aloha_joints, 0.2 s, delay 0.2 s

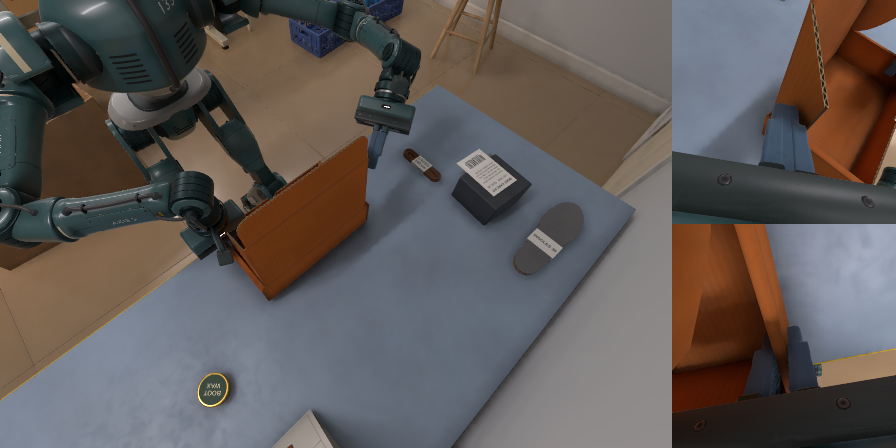R joints 79 31 -78 89 80 -96 56, 506 -133 830, 1 0 -100, 0 -100 0, 9. L joints 63 49 -49 85 103 -60 -38, 598 184 941, 41 -73 -54, -87 -48 0, 0. Torso joints 283. Base. Camera 874 -157 1476, -36 31 -88, 67 74 -1
[1.099, 0.850, -0.860, 1.492, 1.789, -1.042, -0.660, 0.00, 1.375, 0.535, -1.354, 1.546, 1.390, -1.677, 0.981, 0.08, 0.283, 0.000, 0.000, 0.000]

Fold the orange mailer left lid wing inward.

[1.139, 0.865, -0.989, 1.779, 1.307, -0.903, 0.039, 0.00, 1.374, 0.531, -1.352, 1.545, 1.392, -1.672, 0.980, 0.00, 0.282, 0.000, 0.000, 0.000]
